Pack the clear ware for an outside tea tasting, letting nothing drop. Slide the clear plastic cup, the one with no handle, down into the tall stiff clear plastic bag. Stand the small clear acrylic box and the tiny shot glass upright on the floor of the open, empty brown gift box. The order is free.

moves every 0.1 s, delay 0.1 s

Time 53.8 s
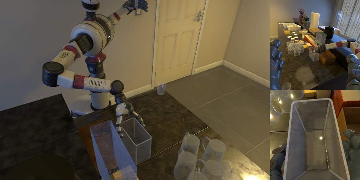C535 R497688422536570438414499449109t500437647i523565648m500563647r477565647e400624454 L502576599504507400400496496126t500576645i523426647m500426647r477426647e485606728

R500502500500500499500t500499498i500499499m500498499
Rt500509498i500490499m500490499
Rt500511499i500489500m500489500r500501500
Rt500509500i500489500m500489500r500500499
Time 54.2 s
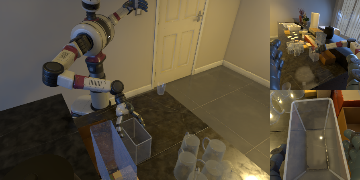C535 R497688422537570438414499448101t500440645i523560647m500558647r477567647e400624454 L502576599504507400400496496126t500576645i523426647m500426647r477426647e485606728

Rt500506500i500496500m500495500r500499500
Rt500495500i500496500m500500501r500499500
Rt500498500i500499500m500497500r500496501
Rt500509502i500494501m500492501r500491503
Rt500521501i500488500m500486500r500486503
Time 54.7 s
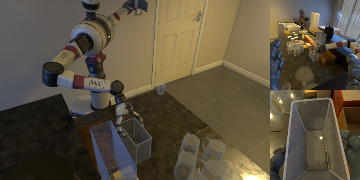C535 R497688422537570438414500448094t500442645i523554647m500553647r477567646e400624454 L502576599504507400400496496126t500576645i523426647m500426647r477426647e485606728

Rt500522500i500488500m500486500r500487502
Rt500524499i500485500m500484500r500488501
Rm500484500r500493501
Ri500485500m500483500r500496501
